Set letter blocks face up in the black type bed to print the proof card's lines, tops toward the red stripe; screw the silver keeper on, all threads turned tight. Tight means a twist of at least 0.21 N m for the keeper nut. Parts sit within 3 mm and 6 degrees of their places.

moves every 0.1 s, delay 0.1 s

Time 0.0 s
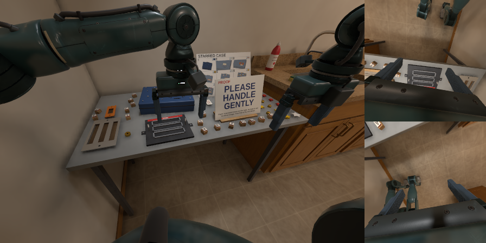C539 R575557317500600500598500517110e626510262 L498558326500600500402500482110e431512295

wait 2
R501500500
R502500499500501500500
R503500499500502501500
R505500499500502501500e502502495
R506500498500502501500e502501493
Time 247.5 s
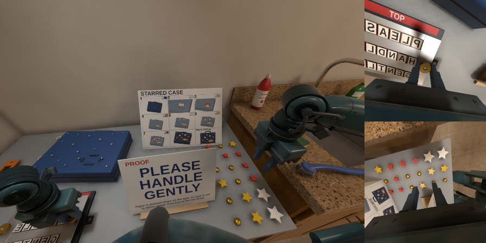C539 R561588308500600500517500401035e628540275 L414623281499600500599501516025e367549225

L500502500501548499500e500496500
L500502500500539500500
L500502500500523500500
hold
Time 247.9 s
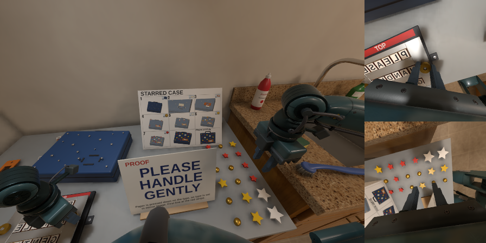C539 R561588308500600500517500401035e628540275 L414624281500600500588500452025e367548226

hold
hold
L500502501500500500510
hold
hold
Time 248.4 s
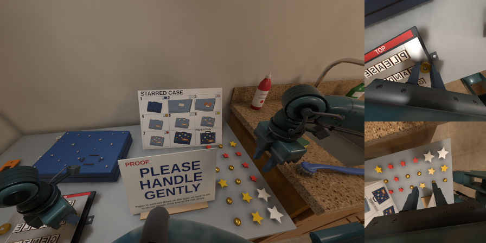C539 R561588308500600500517500401035e628540275 L414624281500600500587500451028e367548226

hold
L500500499500487500500
L500500500500464500500
L499499500500448500500
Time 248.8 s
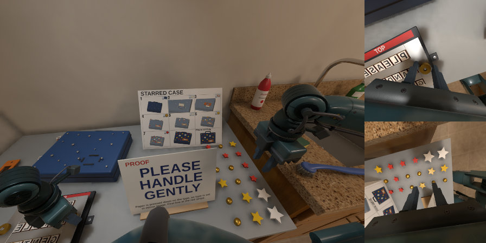C539 R561588308500600500517500401035e628540274 L414624281500600500591500458035e367548226

L499499500500443500500
L500500500500442500500
L500500500500442500500
L500500500500442499500
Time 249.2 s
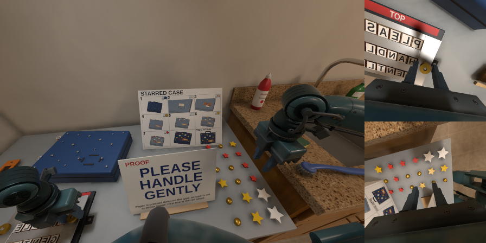C539 R561588308500600500517500401035e628540274 L414624281499600500593500538035e367549225

L500500500500442499500
L499500500499442500500
L499500499499442500500
L500500499500442500500
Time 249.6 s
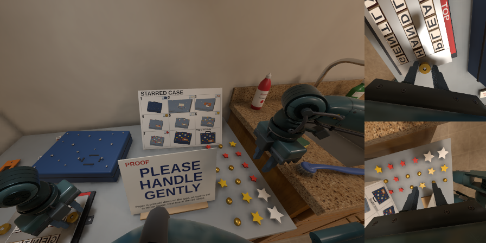C539 R561588308500600500517500401035e628540274 L414624281500600500520500598035e367549225

L500499500500442500500e500497502
L500500500499443500500
L500500500499442500500
L501500499500442499500
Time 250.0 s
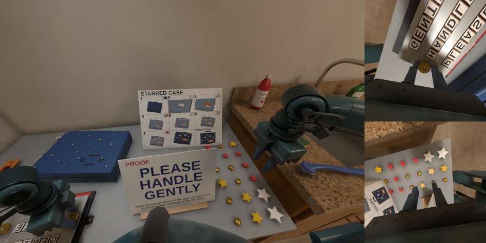C539 R561588308500600500517500401035e628540274 L414624280499600500438500579035e367549225

L500500499500442500500
L500500500500442500500
L501500500500442500500
L501500500499442499500
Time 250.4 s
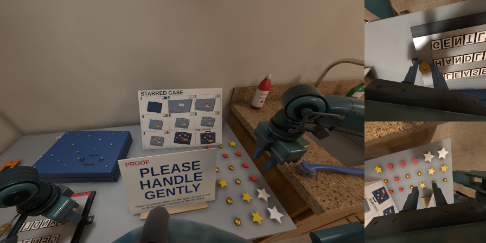C539 R561588308500600500517500401035e628540274 L414624280500600500401500514035e367549225

L500500500499443499500
L500500500500442500500
L500499501500442500500
L500500500500442500500
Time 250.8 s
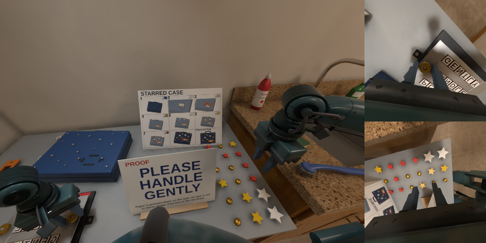C539 R561588308500600500517500401035e629540274 L414624280500600500434500425035e367550225

L500500500500442500500
L500500500500455500500
L500500500500478500500
hold
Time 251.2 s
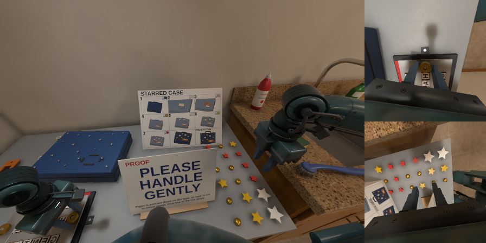C539 R561588308500600500517500401035e628540274 L414624280500600500500500400035e367550224

hold
L500500500500501499479
hold
L500500500500500500500
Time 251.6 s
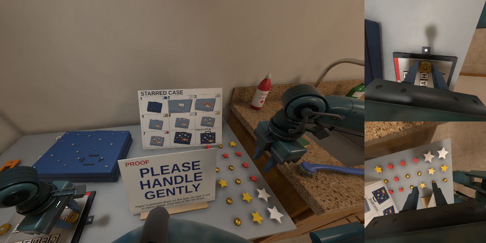C539 R561588308500600500517500401035e628540274 L414624280500600500501500400034e367550224

hold
L500500500500504500500e500496503
L500500500500523500500
L500500500500543500500
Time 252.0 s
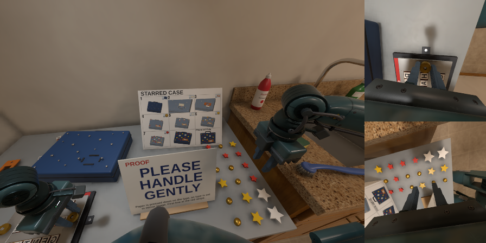C539 R561588308500600500517500401035e629540274 L414623280501600500494500400026e367549225

L500500500500553500500
L500500500501555501500
L500500500501555500500
L500500500500555500500
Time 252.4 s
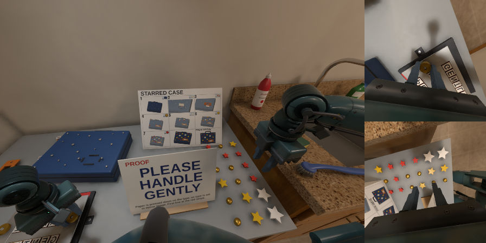C539 R561588308500600500517500401035e629540274 L414623280500600500433500426026e367549225

L500500500500555500500
L500500500501555500500
L500500500501555500500
L500500500500555500500
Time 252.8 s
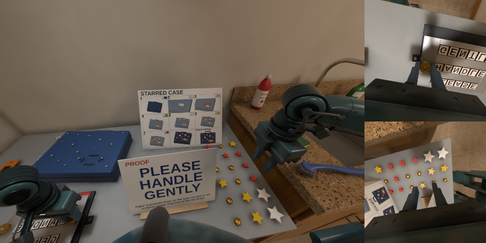C539 R561588308500600500517500401035e628540274 L414624280500600500401500510026e367549225

L500500500500555500500
L500500500501555500500
L500500500501555501500
L500500500501555501500
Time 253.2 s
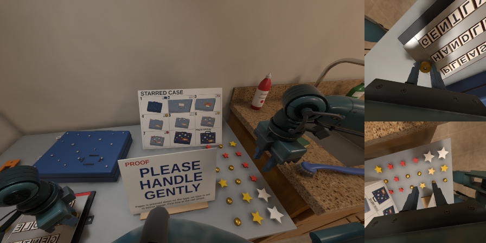C539 R561588308500600500517500401035e628540274 L414624280500600499440500580026e367550225

L499500500501555500500
L499500500501555500500e500495501
L499500501501555500500
L500500501501555500500
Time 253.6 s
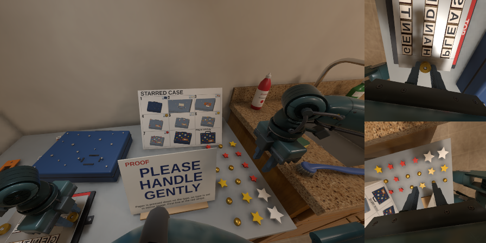C539 R561588308500600500517500401035e628540274 L414624280500600499508501600026e367549225

L500500501501554500500
L500500501501555500500
L500500501502555500500
L500500501502555500500
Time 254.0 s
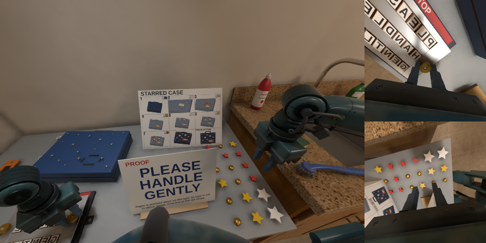C539 R561588308500600500517500401035e629540274 L414624280500600499579501561026e367549226

L500500501501555500500
L500500501501554499500
L500500501501547499500
L500500501500537500500
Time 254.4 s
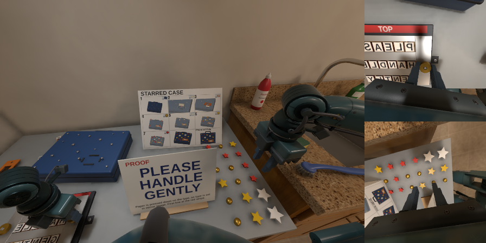C539 R561588308500600500517500401035e629540274 L414624280500600500599500484026e367549225

L500500501500521500500
hold
L500500501500501500500
hold
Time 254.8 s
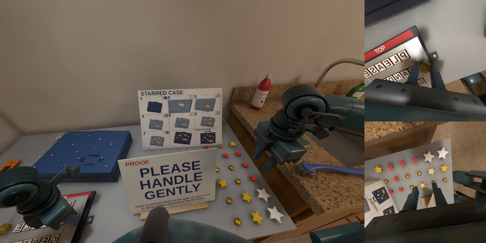C539 R561588308500600500517500401035e628540274 L414624280500600500587500451026e367549225

L500500501500500500510
L500500501500500500509
hold
hold
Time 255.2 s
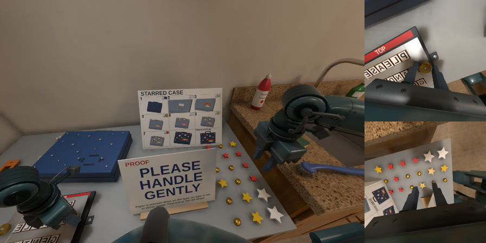C539 R561588308500600500517500401035e629540274 L414624280500600500587500450035e367549225

L500500499500495500500
L500500500500475500500
L500500500500454500500
L500500500500444499500
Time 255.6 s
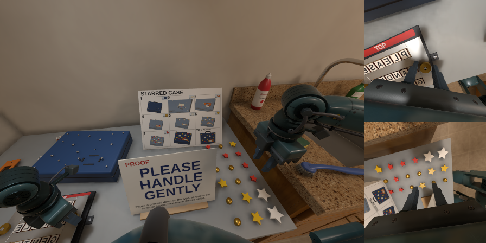C539 R561588308500600500517500401035e628540274 L414624280500600500594500465035e367549225

L500500500500442500500
L500500500500442500500
L500500500500443500500e500498502
L500500499499442500500
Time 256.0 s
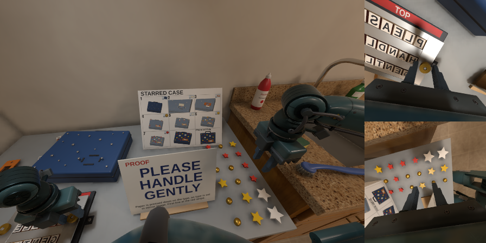C539 R561588308500600500517500401035e629540274 L414624281500600500588500547035e367549225

L500499500500442500500
L500500500500442500500
L500500500500442499500
L500500500499442499500
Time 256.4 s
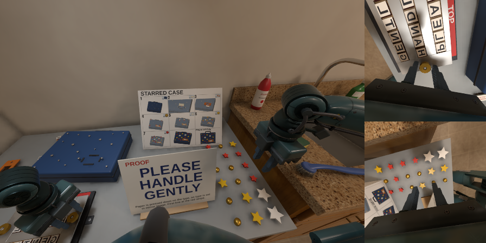C539 R561588308500600500517500401035e629540274 L414624280499600500520500598035e367549225

L500500500499442500500
L500500500500442500500
L500501499500442500500
L500500500499442500500
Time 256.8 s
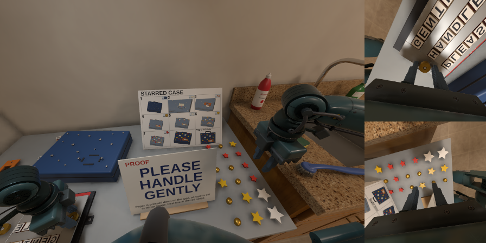C539 R561588308500600500517500401035e628540274 L414624280500600500430500571035e367549225

L501500500499442500500
L500500500500442500500e500498501
L500500500500442500500
L500500500500442499500
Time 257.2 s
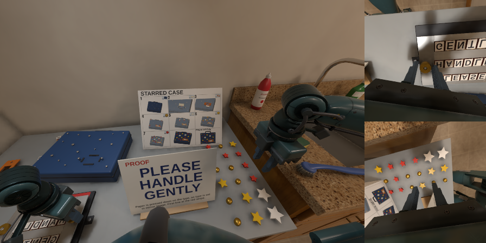C539 R561588308500600500517500401035e629540274 L414624280499600499400499503035e367550225

L500500500500443499500
L500500500500442500500
L500500500499442500500
L500500500499442500500
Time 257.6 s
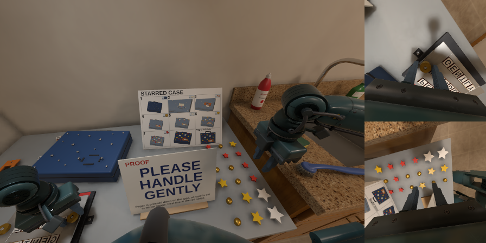C539 R561588308500600500517500401035e629540274 L414624280500600500433500425035e367550225

L500500500500446500500
L500500500500467500500
L500500501500488500500
hold
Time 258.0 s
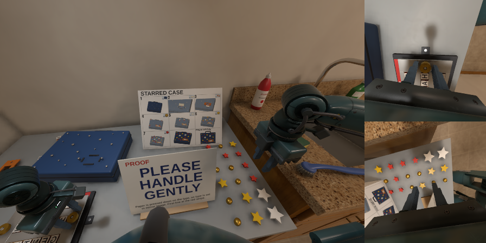C539 R561588308500600500517500401035e628540274 L414624280500600500501500400035e367550225

L500500500
L500500499500501500478
hold
L500500500
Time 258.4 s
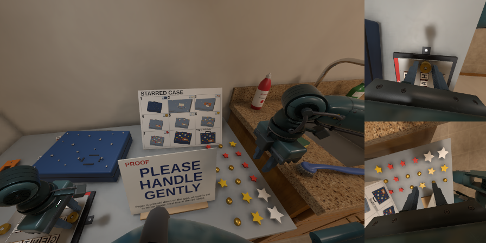C539 R561588308500600500517500401035e628540274 L414624280500600500501500400031e367550225

hold
L500500501501503500500
L500500500501523500500
L500500500500544500500
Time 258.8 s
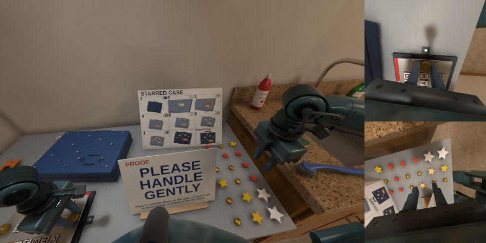C539 R561588308500600500517500401035e628540274 L414624280500600500499500400026e367550225

L500500500500553500500
L500500500501554500500e500496502
L500500500501555500500
L500500500501555500500
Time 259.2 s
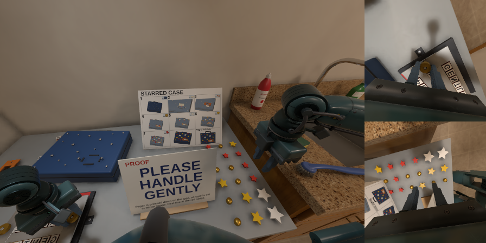C539 R561588308500600500517500401035e628540274 L414624280500600499433500426026e367549225

L500500500500555500500
L500500500500555500500
L500500500501555500500
L500500500500555500500
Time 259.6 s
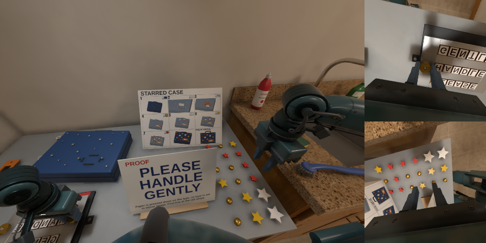C539 R561588308500600500517500401035e629540274 L414624280500600499400500500026e367549225

L500500500500555500500
L500500500500555500500
L500500500500555500500
L500500500501555500500
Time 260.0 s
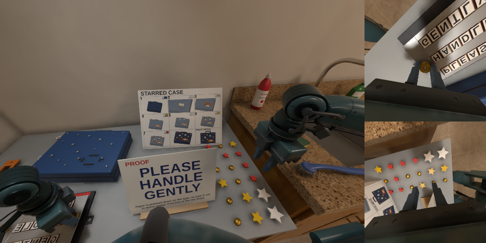C539 R561588308500600500517500401035e628540274 L414624280499600499432500573026e367549225

L500500500501555500500
L500500501500555500500
L500500501501555500500e500496502
L500500501501555500500
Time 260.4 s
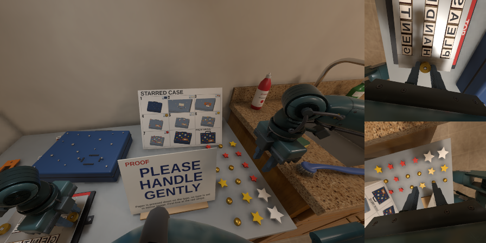C539 R561588308500600500517500401035e629539275 L414624280500600500518500598026e367549226

L500500501501555500500
L500500501501555500500
L500500501501555500500
L500500501501555500500
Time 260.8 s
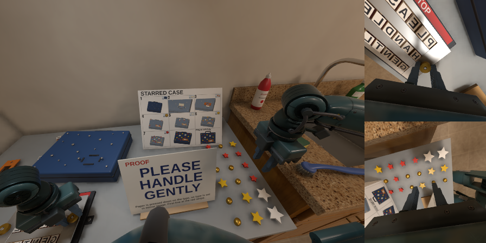C539 R561588308500600500517500401035e628540274 L414624280500600499585501553026e367549226

L500500501501555500500
L500500501501554499500
L500500501501547499500
L500500501501537499500
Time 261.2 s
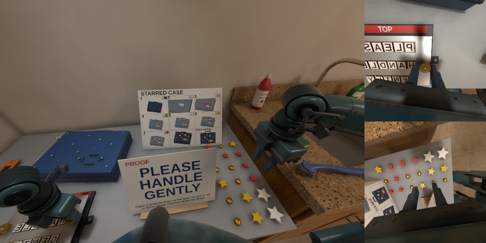C539 R561588308500600500517500401035e628540274 L414624280500600500597500475026e367549226

L500500501501521500500
hold
hold
L500500501500500500510
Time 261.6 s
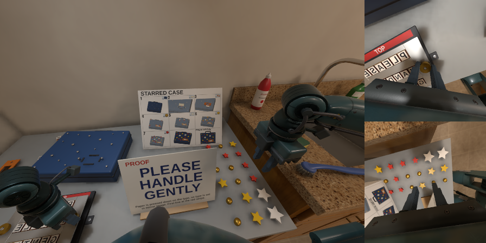C539 R561588308500600500517500401035e629540275 L414624280500600500587500451026e367549225

L500500501500500500509
hold
hold
L500500499500496500500
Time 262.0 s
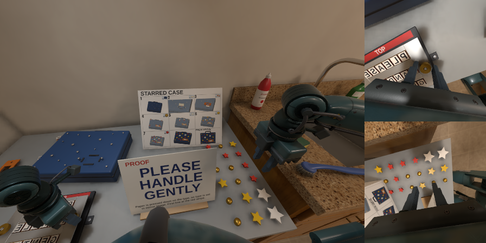C539 R561588308500600500517500401035e628540274 L414624281500600500587500451035e367549226

L500500499500476500500
L500500500500454500500
L500500500500444500500
L500500500500442500500
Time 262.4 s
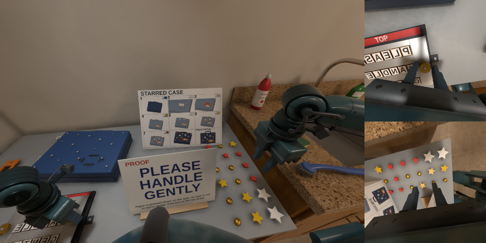C539 R561588308500600500517500401035e628540274 L414624280500600500599500484035e367549225

L500500500500442500500
L500500500500442500500e500498502
L500500500500442500500
L500500500500442499500
